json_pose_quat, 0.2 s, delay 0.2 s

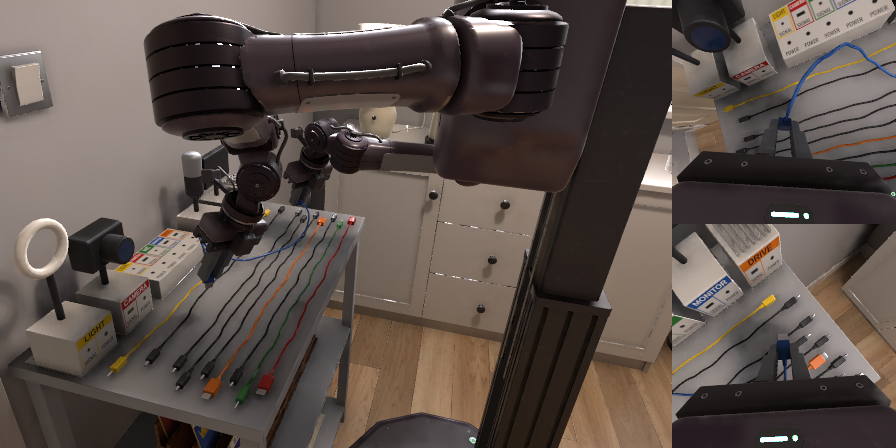R 460 -281 78, 35 -24 -91, -56 -83 0, 17. L 485 133 110, 43 8 -90, -39 -88 -27, 17. Base. Camera 125 759 567, 19 -87 -45, -97 -24 5
{"right": {"position": [0.460, -0.281, 0.078], "rotation": [0.063, 0.934, -0.284, 0.208], "gripper": 0.017}, "left": {"position": [0.485, 0.133, 0.110], "rotation": [0.092, -0.947, 0.226, -0.208], "gripper": 0.017}, "base": [0.000, 0.000, 0.000]}

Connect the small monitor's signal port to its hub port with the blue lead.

{"right": {"position": [0.483, -0.254, 0.078], "rotation": [0.028, 0.969, -0.125, 0.213], "gripper": 0.000}, "left": {"position": [0.543, 0.031, 0.122], "rotation": [0.033, -0.943, 0.087, -0.320], "gripper": 0.001}}
